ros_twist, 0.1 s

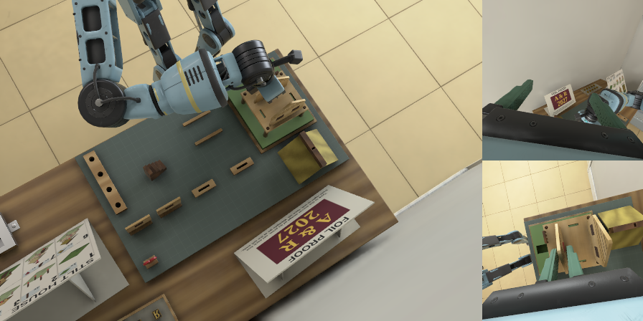R 456 -117 148, 8 34 -94, 98 -21 0, 17. L 461 44 522, 65 -75 -15, -76 -62 -19, 110. Base. Camera 725 -606 1310, -15 25 -96, 70 71 8

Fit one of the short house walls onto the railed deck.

right_twist: {linear: {x: 0.001, y: -0.013, z: 0.167}, angular: {x: -0.01, y: 0.00, z: -0.10}}
right_gripper: {position: 0.017}
left_twist: {linear: {x: 0.000, y: 0.000, z: 0.000}, angular: {x: 0.00, y: 0.00, z: 0.00}}
left_gripper: {position: 0.110}
cmd_vel: {linear: {x: 0.000, y: 0.000}, angular: {z: 0.00}}
